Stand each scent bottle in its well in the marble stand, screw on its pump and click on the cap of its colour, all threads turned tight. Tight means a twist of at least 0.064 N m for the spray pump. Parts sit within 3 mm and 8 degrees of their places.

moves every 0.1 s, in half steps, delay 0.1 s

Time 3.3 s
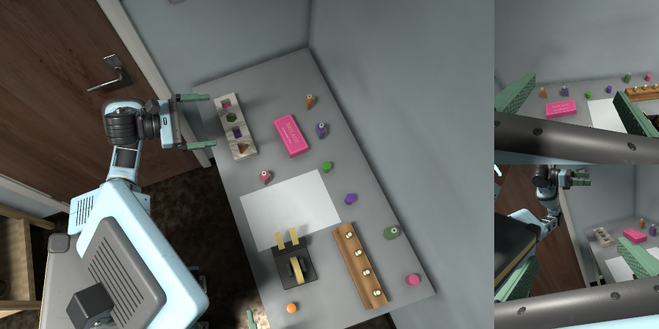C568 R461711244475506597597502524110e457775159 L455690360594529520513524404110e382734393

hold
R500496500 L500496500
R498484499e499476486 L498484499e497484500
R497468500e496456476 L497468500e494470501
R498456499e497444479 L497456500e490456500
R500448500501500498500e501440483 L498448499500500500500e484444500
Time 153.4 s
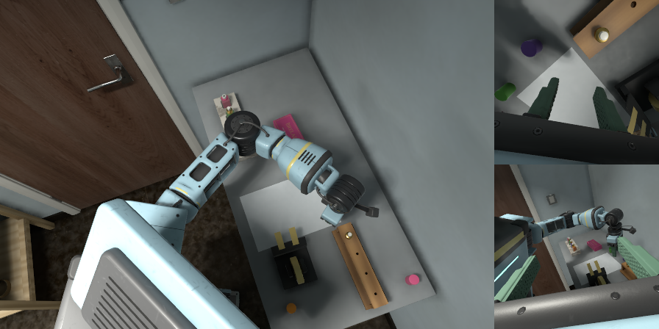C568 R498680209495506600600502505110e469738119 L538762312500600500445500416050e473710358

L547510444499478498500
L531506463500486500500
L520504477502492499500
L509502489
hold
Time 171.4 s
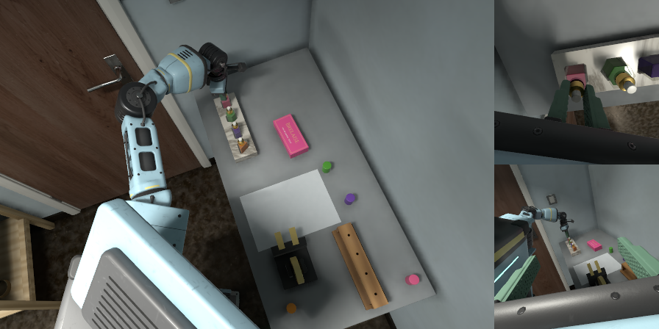C568 R498680209495506600600502505110e469738119 L449770429501600501483502402020e405687370

L500500500498612501500
L500500500500612500500
L500500500500612500500e496510501
L501500502500612500500
L503500500500612500500e496514501
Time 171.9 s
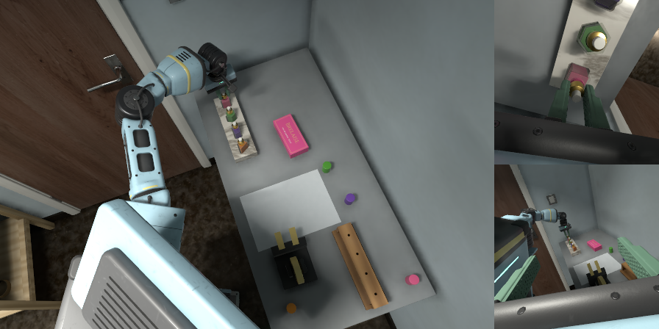C568 R498680209495506600600502505110e469738119 L449770429502600501406502467020e403690370

L503500500500604500510
L500500500500564500509
L500500500500512500500
L500500500500452500500
L500500500500406500500e503496500
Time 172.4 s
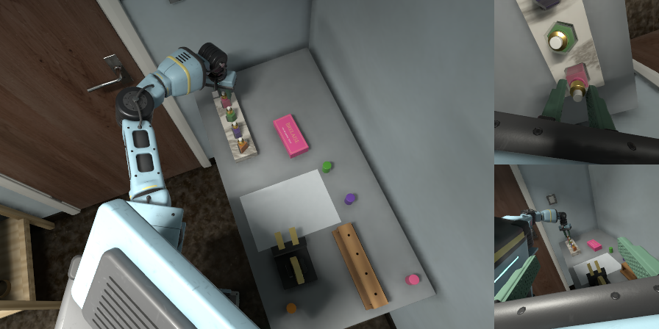C568 R498680209495506600600502505110e469738119 L449770429502600501402502519029e403692370

L500500500500386500500
L500500500502384499500
L500500500502384499500e503490500
L498500501500384500500
L500500500500384500500
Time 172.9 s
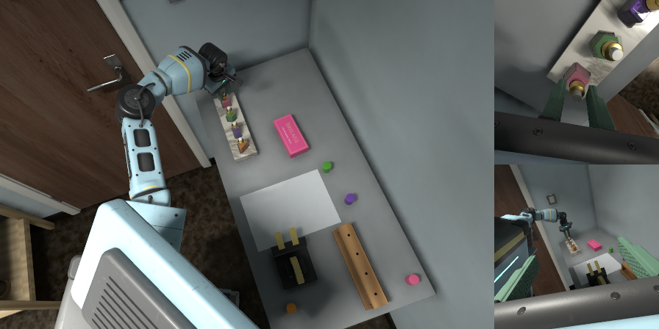C568 R498680209495506600600502505110e469738119 L449770429502600501436502423029e404689370

L500500500502384499500e503492500
L500500500502384499500
L497500500500384500500
L500500500500386500500
L500500500502386499500e508486501
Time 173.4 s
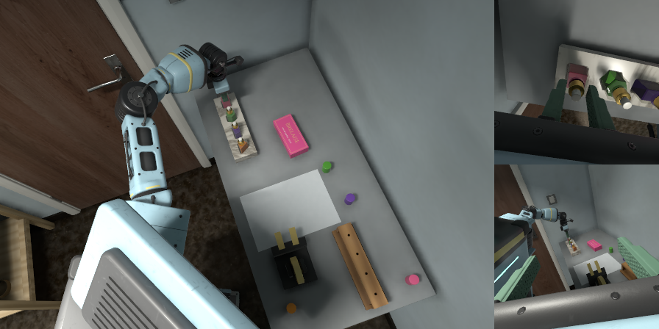C568 R498680209495506600600502505110e469738119 L449770429501600501529500404029e406686371

L500500500501384502500
L498500501501384502500e507492499
L500500500502384499500
L499500498502384499500
L499500498500384500500
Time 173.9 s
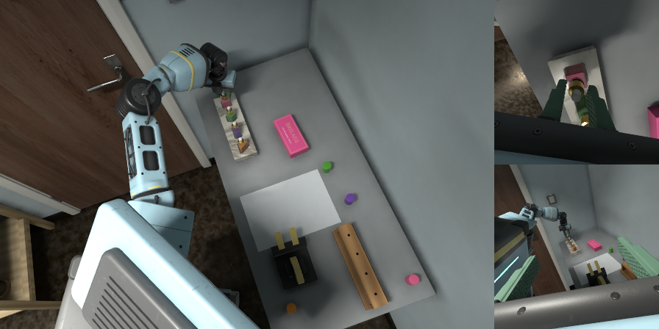C568 R498680209495506600600502505110e469738119 L449770429501600501598499482029e408683371

L502500499500384500500e513488499
L500500500500384500500
L500500500500384500500
L500500500500384500500e513490499
L500500500500384500500
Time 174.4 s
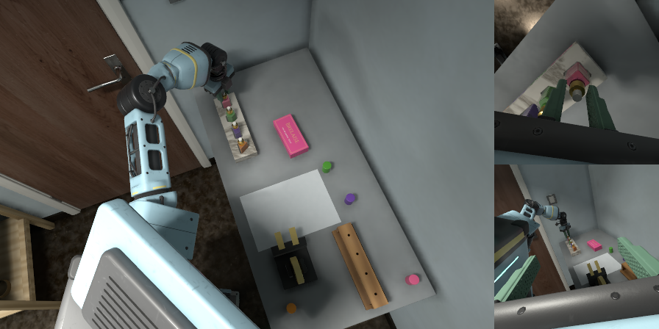C568 R498680209495506600600502505110e469738119 L449770429501600500551499586029e413679370

L500500500500384500500
L500500500501386502500
L500500500501386502500e514488498
L499500498500392500484
L500498500502430499500
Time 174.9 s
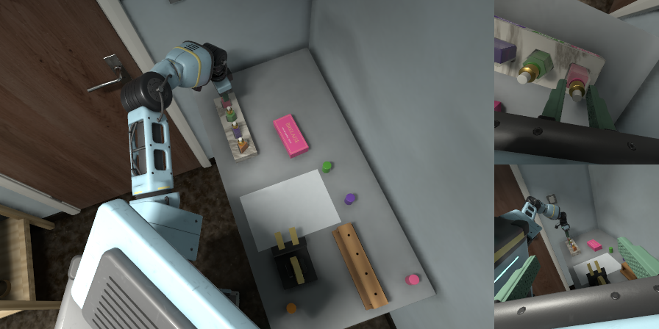C568 R498680209495506600600502505110e469738119 L449770429501600501457500590029e417675370

L500500500500472500500
hold
hold
L500500500500550500490
L500500500500600500500
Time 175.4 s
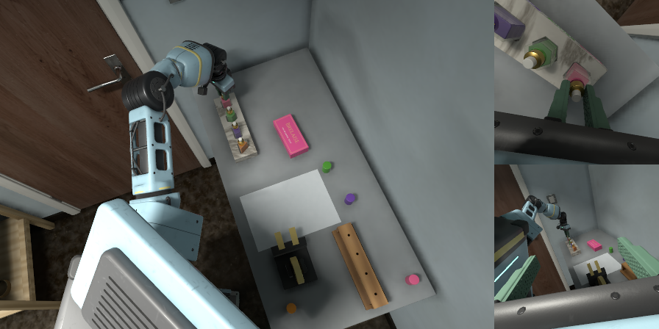C568 R498680209495506600600502505110e469738119 L449770429502600501434501575020e419674370

L500500500500616500500e477516501
L500500500500616500500
L500500500499616498500
L502500499497616500500
L502500499498616501500e483516502
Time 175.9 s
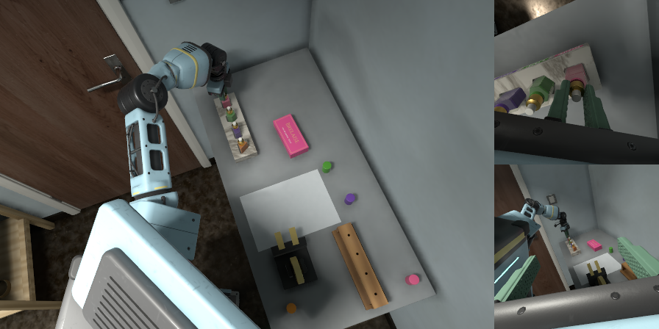C568 R498680209495506600600502505110e469738119 L449770429502600501526499597020e414677370

L500500500500616500500
L500500500499616498500
L500500500498616501500e484518500
L500500500500616500500
L500500500500616500500
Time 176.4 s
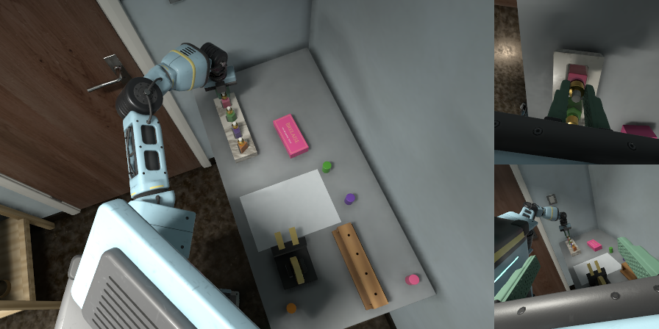C568 R498680209495506600600502505110e469738119 L449770429501600501600499510020e410682371

L500500500500616500500
L502500499498616501500e489514499
L502500499497616500500
L500500500499616498500
L500500500499616498500e489514499
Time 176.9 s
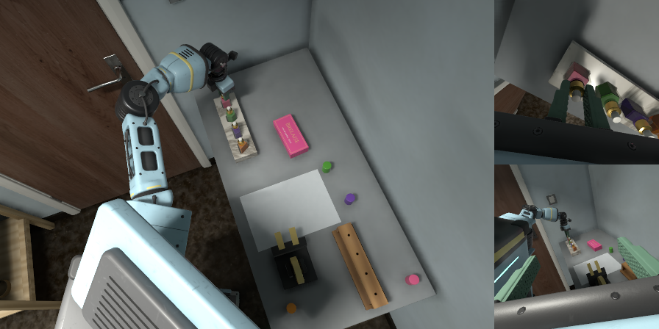C568 R498680209495506600600502505110e469738119 L449770429501600501553500415020e407685371

L500500500500616500500
L503500500500616500500
L503500500498616501500e492516499
L502500499498618501500
L500500500499618498500
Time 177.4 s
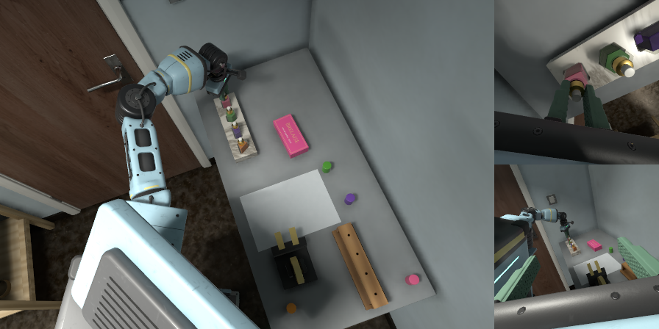C568 R498680209495506600600502505110e469738119 L449770429501600501449502414020e404689370

L500500500500616500500
L501500502500616500500e494514500
L501500502498616501500
L501500502500608500510
L500500500500566500509
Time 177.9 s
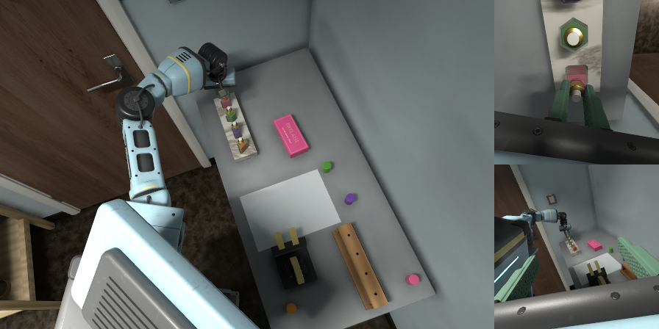C568 R498680209495506600600502505110e469738119 L449770429502600501400501507020e403692370

L500500500500512500500
L500500500500452500500e499500498
L500500500502408499500
L500500500502390499500e500494500
L500500500500386500500
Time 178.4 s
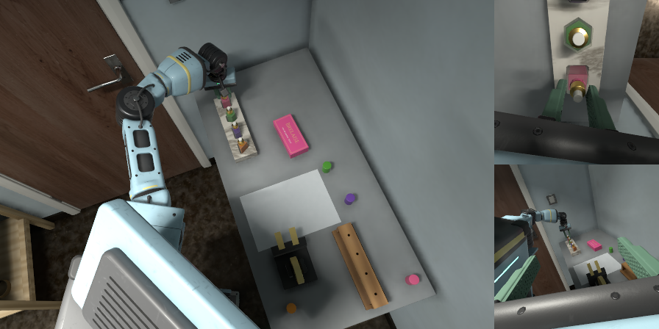C568 R498680209495506600600502505110e469738119 L449770429502600501401502490029e403691370

L500500500500386500500
L500500500500386500500e506490500
L500500500502386499500
L498500501502386499500
L500500500500386500500e504494499
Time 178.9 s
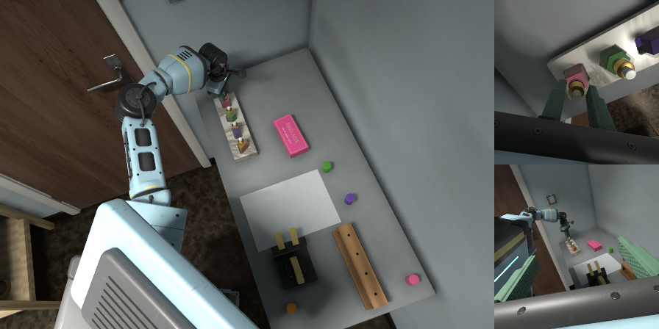C568 R498680209495506600600502505110e469738119 L449770429502600501462502407029e405688371

L500500500500386500500
L500500500500388500500
L499500498501388502500
L500500500503386500500e507486499
L500500500502386499500
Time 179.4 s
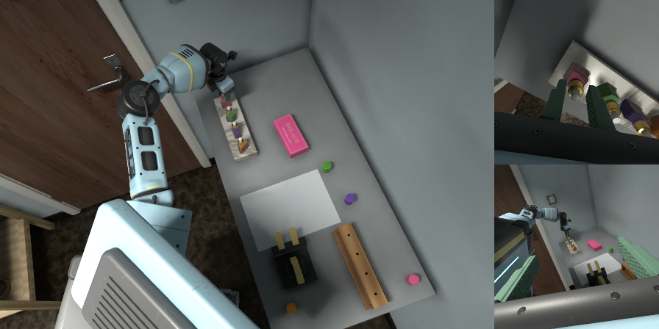C568 R498680209495506600600502505110e469738119 L449770429501600501572500430029e407685371

L500500500500386500500
L499500498500394500484e508490501
L500500500500432500500
L500500500500474500500
L500500500500494500500
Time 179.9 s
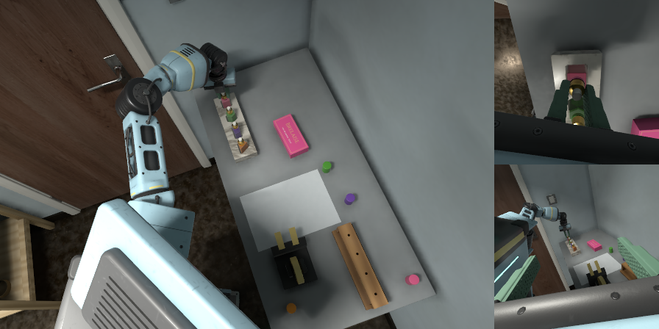C568 R498680209495506600600502505110e469738119 L449770429501600501600499507021e409682371

hold
hold
L500500500500500500490
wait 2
L500500500500542500500
L500500500500582500500
L500500500500596500500e486514499
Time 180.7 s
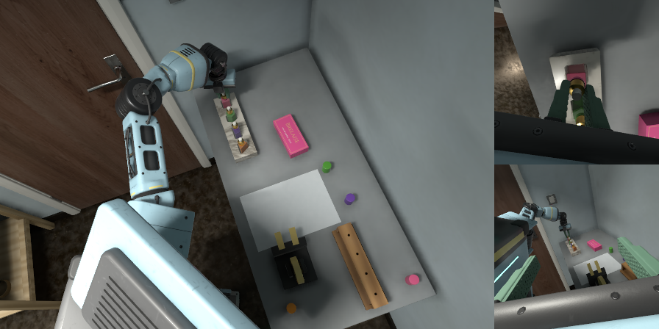C568 R498680209495506600600502505110e469738119 L449770429501600501599499487020e409682371

L501500502500596500500
L501500502500596500500
L500500500500598500500
L500500500500598500500e490512501
L500500500497596500500
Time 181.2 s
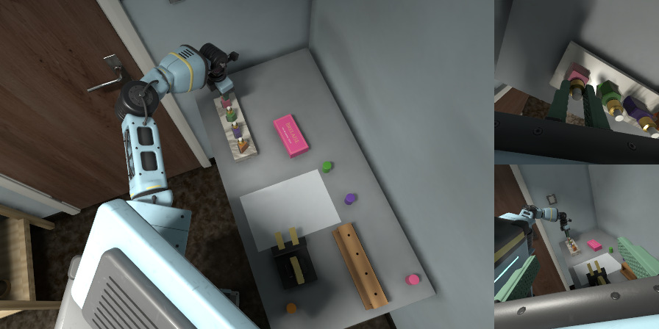C568 R498680209495506600600502505110e469738119 L449770429501600501557501418020e407685371

L502500499497596500500
L502500499500594500500
L502500499500576500500e492512499
L502502499500558500500
L500502500499550498500
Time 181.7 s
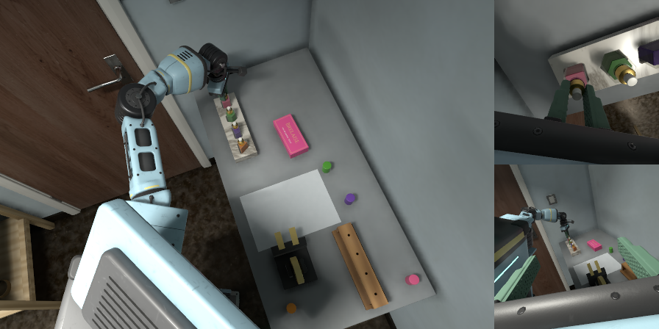C568 R498680209495506600600502505110e469738119 L449770429501600502471502404020e405688370

L500502500499548498500
L503502500500548500500
L503502500500548500500
L503502500500548500500
L502502499500548500500e496510501
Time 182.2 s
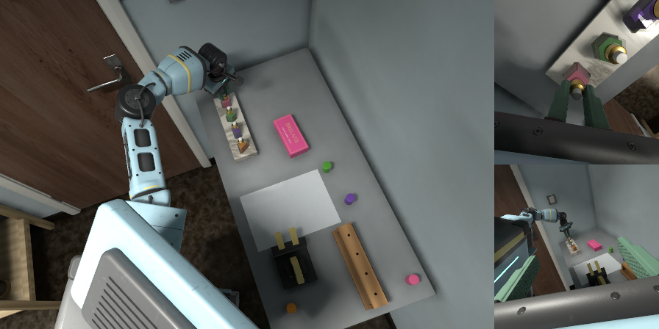C568 R498680209495506600600502505110e469738119 L449770429502600501431502427020e404689370

L502502499500548500500
L503502500500546500500
L503502500500548500500
L503502500499548498500
L502502499499548498500
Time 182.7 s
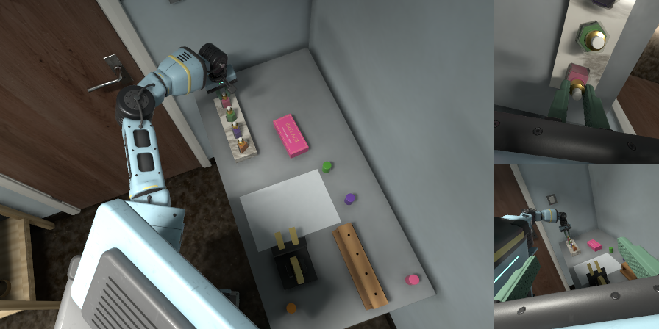C568 R498680209495506600600502505110e469738119 L449770429501600501406502465020e403690370

L502502499500546500500e494510500
L501502502500534500500
L501502502500522500500
L500502500500518500500
L500500500500516500500
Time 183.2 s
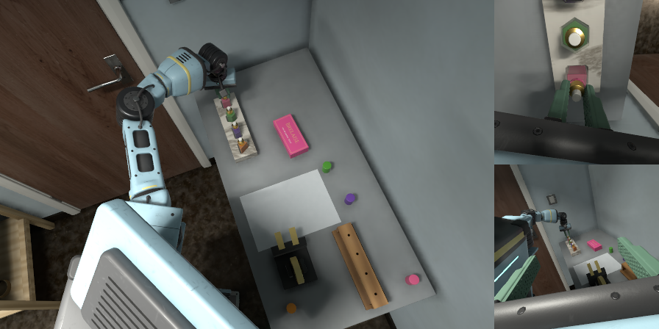C568 R498680209495506600600502505110e469738119 L449770429501600501400501497020e403692370

L501500502499516498500
L501500502499518498500
L501500502502530499500
L501500502502538499500
L501500502500526500500
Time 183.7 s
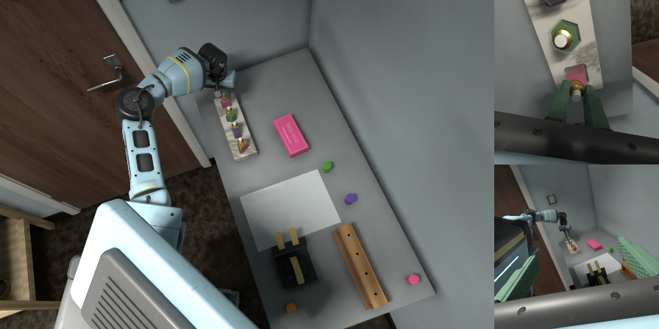C568 R498680209495506600600502505110e469738119 L449770429502600501402502519020e403692370

L500500500500492500500
hold
hold
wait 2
L500500500500500500510
hold
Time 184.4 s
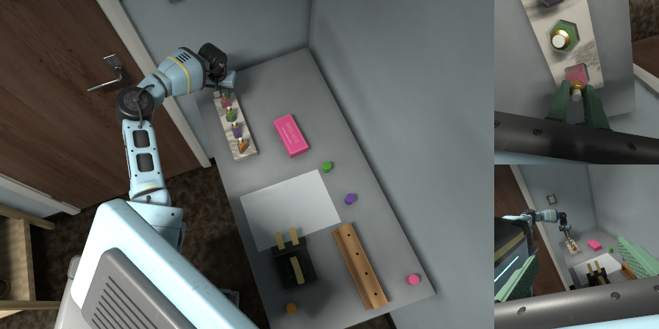C568 R498680209495506600600502505110e469738119 L449770429502600501402502519020e403692370

hold
hold
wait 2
L500490500
L502478499
L506470489498496501500
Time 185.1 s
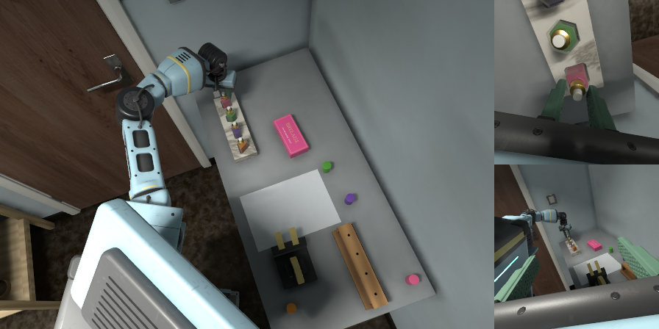C568 R498680209495506600600502505110e469738119 L449769429502600501402502519030e403691370

L517464477498490501500
L531464457496484501500
L548472437493478501500e495488497
L562484419490472501500e503494500
L572494406487466501500e510496502
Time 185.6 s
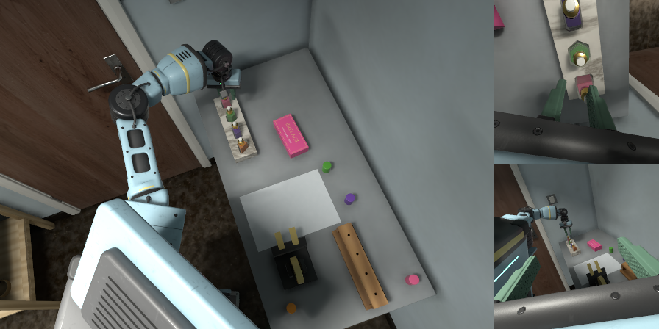C568 R498680209495506600600502505110e469738119 L456761420501600498400502507030e401687369

L577502399487464501500e517498504
L580506397487464498500e521502506
L581508398488462495500e522506507
L579510399488462495505e525508507
L579510399488464495500e535512510
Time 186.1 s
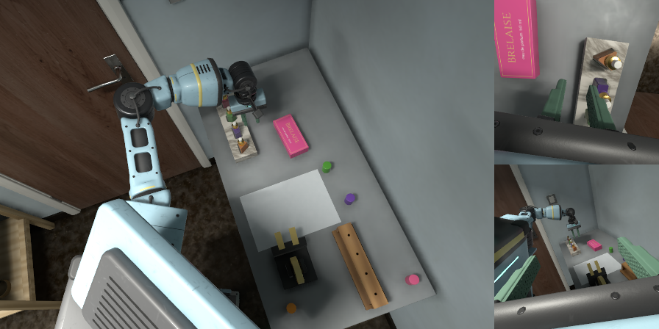C568 R498680209495506600600502505110e469738119 L477761393505599487403501474030e405687371

L579510399488464495508
L582508400489462494500
L582510400489462494504
L582510402491464492500
L582510402489464491504
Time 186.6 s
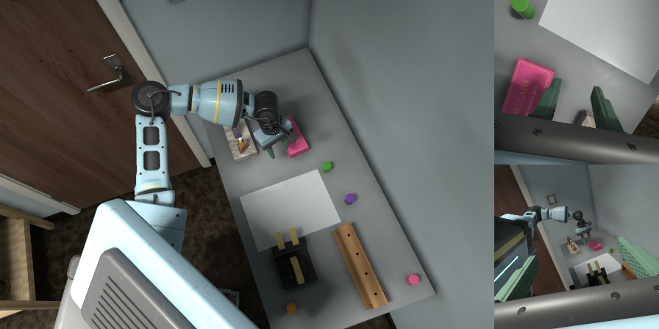C568 R498680209495506600600502505110e469738119 L497763367515597479416501445042e416690373

L582510402491462489500
L582510402491462489504
L581508401492464488500
L579508402492464488503
L581508404492462488500
